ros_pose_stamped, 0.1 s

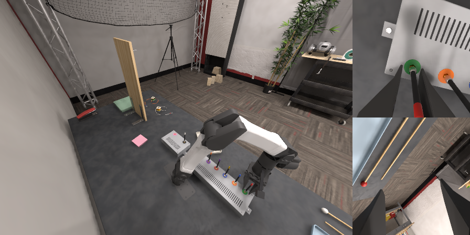R 363 -299 176, 74 4 -67, 37 81 46, 75. L 265 66 63, -18 -4 -98, -22 98 0, 24. Camera -112 70 656, 44 63 -64, 82 -57 0
right_pose: {position: {x: 0.3634, y: -0.2986, z: 0.1761}, orientation: {x: 0.277, y: 0.871, z: 0.144, w: 0.379}}
right_gripper: {position: 0.0750}
left_pose: {position: {x: 0.2654, y: 0.0662, z: 0.0632}, orientation: {x: 0.109, y: -0.990, z: 0.008, w: 0.092}}
left_gripper: {position: 0.0239}

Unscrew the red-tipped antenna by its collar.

right_pose: {position: {x: 0.3634, y: -0.2988, z: 0.1762}, orientation: {x: 0.277, y: 0.871, z: 0.144, w: 0.379}}
left_pose: {position: {x: 0.2642, y: 0.0653, z: 0.0637}, orientation: {x: -0.010, y: -0.995, z: -0.011, w: 0.094}}
